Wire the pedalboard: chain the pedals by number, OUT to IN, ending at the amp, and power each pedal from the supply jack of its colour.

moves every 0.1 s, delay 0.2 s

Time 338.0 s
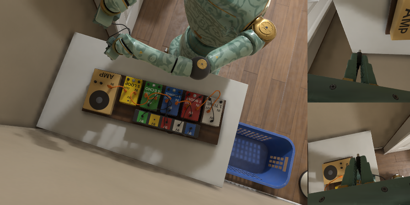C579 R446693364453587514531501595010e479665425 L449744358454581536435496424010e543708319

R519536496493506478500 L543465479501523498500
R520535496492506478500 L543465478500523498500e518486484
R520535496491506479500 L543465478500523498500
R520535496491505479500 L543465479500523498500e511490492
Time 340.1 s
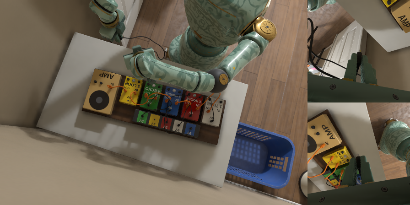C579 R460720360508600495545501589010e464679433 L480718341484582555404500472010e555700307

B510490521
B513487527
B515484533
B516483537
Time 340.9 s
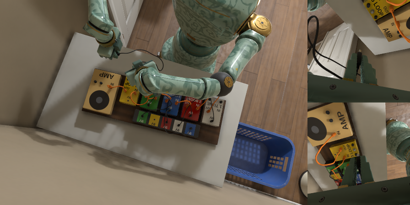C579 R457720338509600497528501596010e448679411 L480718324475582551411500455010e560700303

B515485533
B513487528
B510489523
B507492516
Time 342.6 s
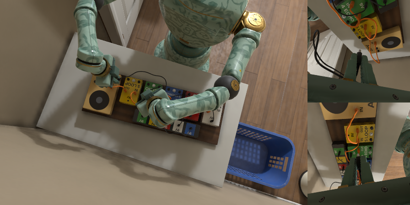C579 R459720311531595497507501600010e443696377 L491720292473585545415500447010e564700301

R506531486500497488500 L512532477500502499500
R505541491500498491500 L506540485502501500500
R504549496500499493500 L502547494503500502500
R505551499499500494500 L501550499503500503500
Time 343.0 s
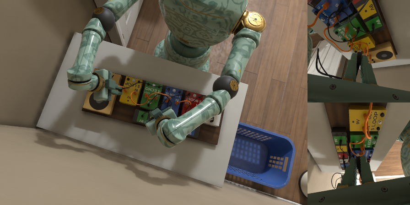C579 R462730303550587500500500600010e447707370 L497731279475586544413500450010e564706300

R505551500499501495500 L500549500503500502500
R503548501500500496500 L499545501503500501500
R502542501 L500541501502500501500
R502535500500500499500 L501535501501500501500
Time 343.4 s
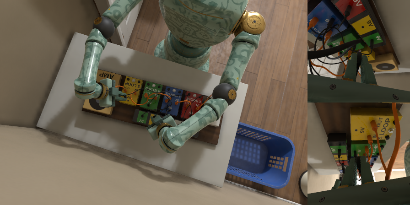C579 R464753302557582500500501600010e445724372 L497753278473583548413501450010e567721297

R501521501 L501520501
hold
hold
hold
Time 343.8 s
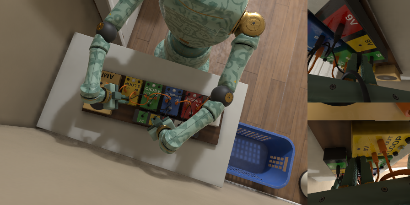C579 R464766302559581500499500600010e445730373 L498766278472582550413501450010e568727297

hold
R500500500 L500500500
R499502502 L501502501
R499503503 L502503501
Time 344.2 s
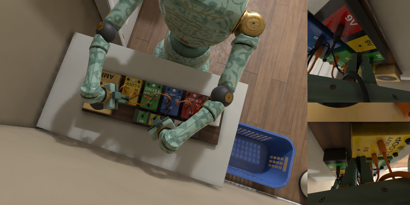C579 R464766302559581500500500600010e445730373 L497765278472582549413501450010e568727298

R499504502 L502504501
R500504501 L501505501
R501505501 L501505501
R501505501 L501505500
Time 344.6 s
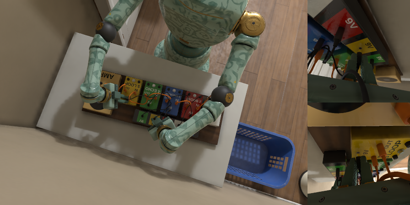C579 R463768303559581500500500600010e445731374 L498768279472582549413500450010e569728297

R500506501 L501506500
R500507500 L500508500
R500508500 L500511501
R500510500 L500513501500500499500
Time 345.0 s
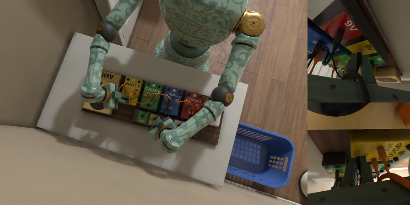C579 R464769303559581500500501600010e445732374 L498768279471582550413500450010e568729298

R500511500 L500513502
R500510500 L500512502
R500510500
hold
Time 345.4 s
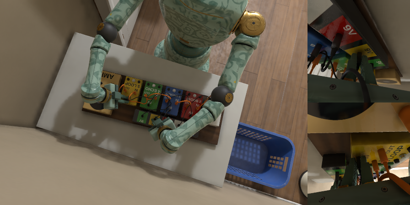C579 R464770303559580500500501600010e445733374 L498770278471582549413499450010e569730298

hold
R500505500 L500505501
R500501500500500502518 L500501500500500498518
R500500501 L500500500500500499500
L500498501
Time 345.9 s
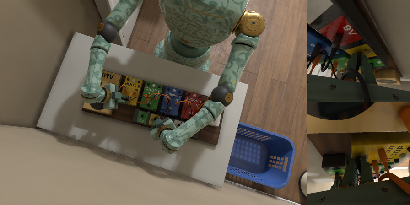C579 R464770303559581500500500600010e445733374 L498770278472582549413500450022e568730298

R501498501500500500500
R500496500 L501496500
R495486499 L502487495
R490475500500500501500 L503475492499500499500
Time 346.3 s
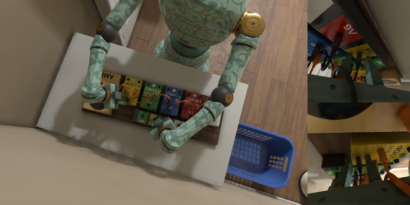C579 R463770303559581500500500600028e445733374 L498770278472582549413500450028e569730298

R491471500500500502500 L501471492498500499500
R494473499500500503500 L497473492498500499500
R496478498 L496478493498500499500
R497482499500500502500 L495482494498500499500
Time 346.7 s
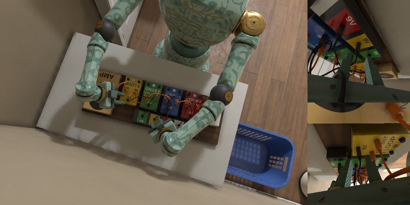C579 R460758303557582500500500600028e445725372 L498758274473583548413500450028e564721299

R498484500500500502500 L496484494498500499500e466470521
R499488500 L498488498e470475521
R500495501499500501500 Le487489510
hold
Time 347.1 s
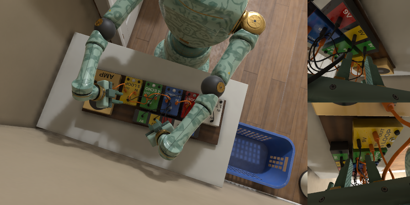C579 R458752302555584500500500600028e446720371 L496751272474585546413500450028e552710306

R500500500500500500500
L500500501
hold
R501499501
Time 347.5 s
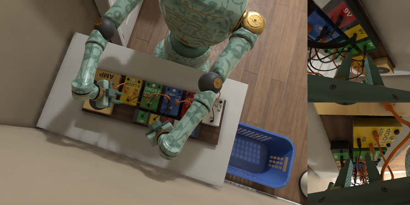C579 R458752302554584500500501600028e446720371 L496751272474585546413500450028e551709307

R501490501500500502500 L501490501498500498500e513504491
R500478500500500503500 L502478502495500497500
R501470500500500504500 L504470502493500497500
R501464501500500505500 L504464503493500496500
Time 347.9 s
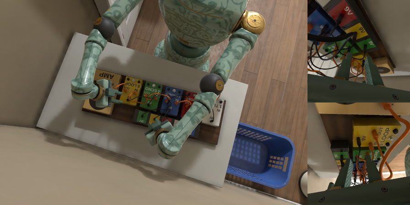C579 R458747302553585500500501600028e446717371 L497747272476587543413500450028e556710303

R499460502500500506500 L504460504492500495500
R500460503500500507500 L505460506491500494500
R502462504500500508500 L506462508492499495500
R501471512500500510500 L508472516494497496500
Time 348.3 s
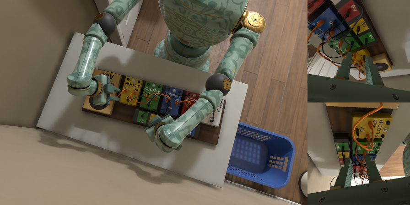C579 R458730302545589500500500600028e450704369 L498730273482593531414500450028e558701304

R501482520500499512500 L511484523495494497500e536498482
R502488525499499513500 L514490529496492497500
R504489532499499516500e474484530 L518492537497490497500
R504490540500498519500e477475534 L521493545497488497500
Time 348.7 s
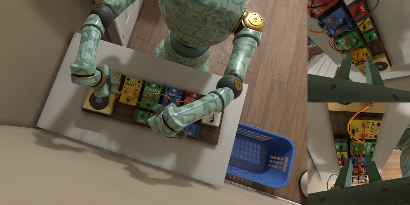C579 R459721309528596499499501600028e444698375 L503722282485597521418500443028e570698298

R504490544500498520500 L523494549497487497500
R504491543499498520500e489468533 L522495549498488496500
R504491542499498521500e495463535 L522496548498488496500
R504490543499499521500e502461533 L522495549498487496500
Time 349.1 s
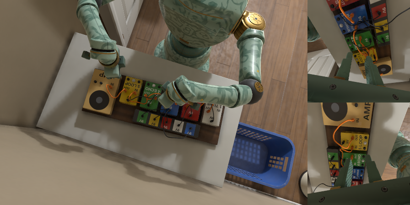C579 R461716326498600499496501600028e436686390 L512719302486598513430499429028e585694295

R504490543500499521500 L522494548498487495500
R503491539500499519500 L520495544499488495500
R502495523500499511500 L511497526500493497500
hold
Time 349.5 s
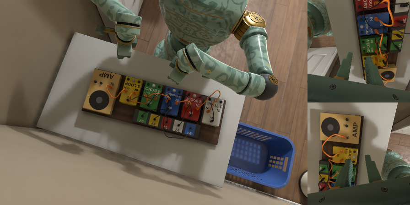C579 R463712344468595497494501600028e438672403 L522717322490599506445500416028e592684298

R500500500 L499500500501500500500
R500500500
L501499502
hold
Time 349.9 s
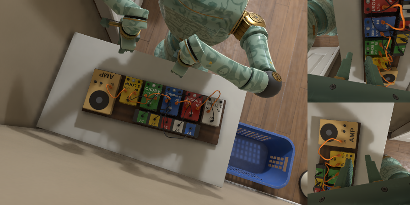C579 R463712346465594498494500600028e439670404 L523717324491599506447501415028e592683299

hold
R501499500
hold
hold
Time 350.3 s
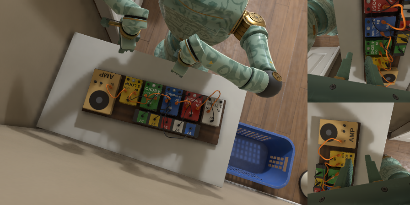C579 R463712346465594498494500600028e439670404 L523717324491599506447501415028e593683299

hold
R500500501
hold
hold
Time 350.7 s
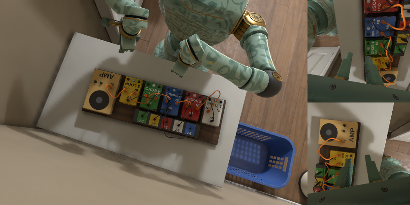C579 R463712346465594498494500600028e439670404 L523717324491599506447501415028e593683299

hold
hold
hold
hold
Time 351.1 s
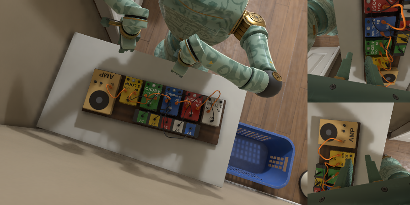C579 R463712346465594498494500600028e439670404 L523717324491599506447501415028e593683299

done
